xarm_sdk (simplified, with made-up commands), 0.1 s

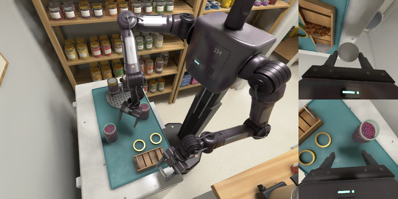R 500 -106 970, 36 10 -93, 62 -77 16, 86. L 482 220 960, 62 1 -79, -1 100 0, 66. Base. Camera 684 316 1729, -39 -51 -77, -83 55 7
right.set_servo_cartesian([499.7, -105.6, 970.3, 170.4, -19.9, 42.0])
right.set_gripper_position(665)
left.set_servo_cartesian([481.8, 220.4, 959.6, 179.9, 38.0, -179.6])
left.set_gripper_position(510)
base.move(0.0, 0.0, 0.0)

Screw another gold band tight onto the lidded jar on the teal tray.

right.set_servo_cartesian([491.3, -53.8, 953.8, 167.5, -13.0, 66.8])
left.set_servo_cartesian([481.6, 220.5, 959.1, 179.9, 37.9, -179.6])
left.set_gripper_position(464)
base.move(0.0, 0.1, 0.0)
